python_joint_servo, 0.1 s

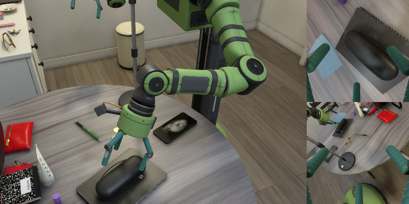R joints 36 39 -17 132 -99 76 -7, 434 -52 282, 33 82 -47, 93 -36 3, 102. L joints 9 64 0 98 -130 77 1, 502 523 97, 47 20 -86, -5 -97 -25, 102. Torso joints 662. Camera 606 994 682, -30 -72 -63, -92 38 0
right.servo_j([0.637, 0.672, -0.303, 2.303, -1.725, 1.321, -0.129])
right.gripper.move(0.102)
left.servo_j([0.164, 1.111, 0.007, 1.707, -2.276, 1.338, 0.012])
left.gripper.move(0.102)
torso.move(0.662)

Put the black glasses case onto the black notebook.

right.servo_j([0.640, 0.671, -0.304, 2.301, -1.725, 1.322, -0.128])
left.servo_j([0.073, 1.188, 0.159, 1.850, -2.191, 1.452, 0.068])
